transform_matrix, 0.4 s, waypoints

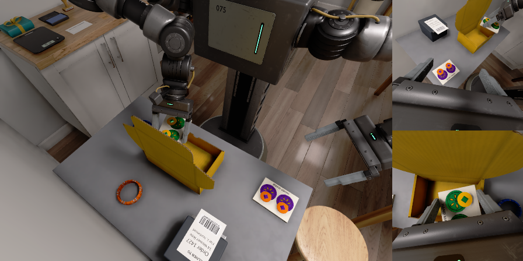R 491 -16 120, 51 16 -84, 30 -95 0, 87. L 383 368 204, 47 -62 -62, -80 -59 -1, 110. Base. Camera 730 260 640, -47 -34 -82, -57 82 -2
right matrix: 0.803 0.303 0.514 0.491 0.256 -0.953 0.161 -0.016 0.538 0.003 -0.843 0.120; gripper: 0.087
left matrix: 0.361 -0.804 0.473 0.383 -0.506 -0.595 -0.625 0.368 0.784 -0.014 -0.621 0.204; gripper: 0.110
base: 0.000 0.000 0.000

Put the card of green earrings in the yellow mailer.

right matrix: 0.843 0.029 0.538 0.525 0.025 -1.000 0.016 0.033 0.538 0.000 -0.843 0.097; gripper: 0.081
